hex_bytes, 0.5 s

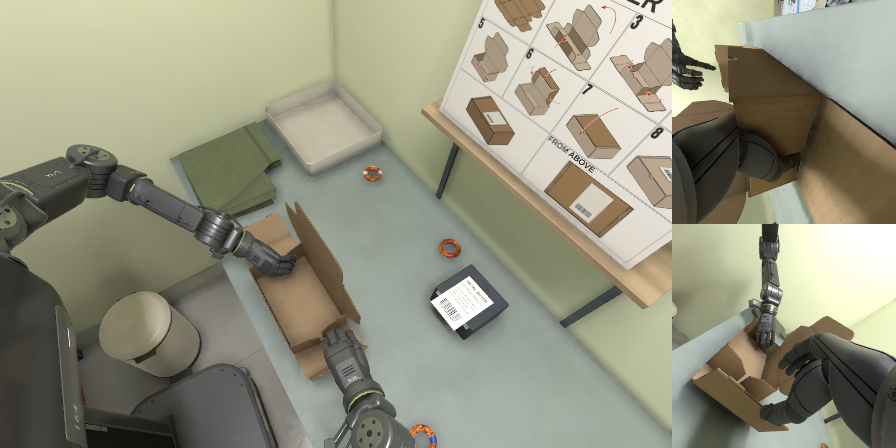R -12 712 169, -5 91 42, -46 -39 80, 48, tips 13 5 104, 17 65 106, 3 65 105, -11 67 102, -23 68 92. L -141 830 423, 59 70 40, -53 -4 85, 0, tips 14 -35 103, 18 -46 104, 4 -45 103, -10 -44 102, -23 -43 92. Base. Camera 1650, -2 84 55, 100 2 0

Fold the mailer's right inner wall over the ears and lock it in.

7F76877886817F480371D7FF8367FF8008008008008008008008008008008008008007FB7FE80580B7F7FFF800800800800800800800800800800800800800800800800800800
